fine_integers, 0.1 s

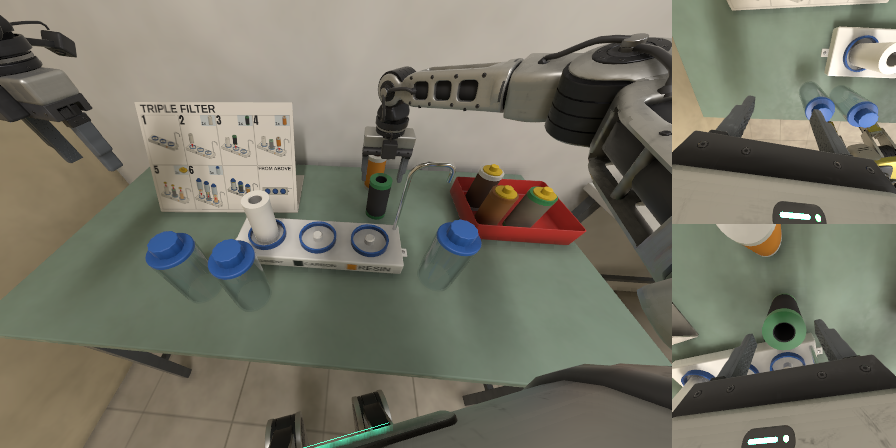R 570 -236 136, 0 0 -100, -30 -96 0, 82. L 518 308 292, 0 0 -100, -46 -89 0, 77. Base. Head -12 48. Camera 117 -16 490, 66 -14 -74, -21 -98 0
57034,-23639,13639,-31043,4694,-4,8152,51772,30750,29175,-30490,7517,-69,7749,0,0,0,-2102,8361

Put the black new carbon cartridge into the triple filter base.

57028,-23621,11166,-31046,4684,-13,8152,51790,30732,29174,-30490,7519,-69,7749,4,-2,-1,-2100,8355
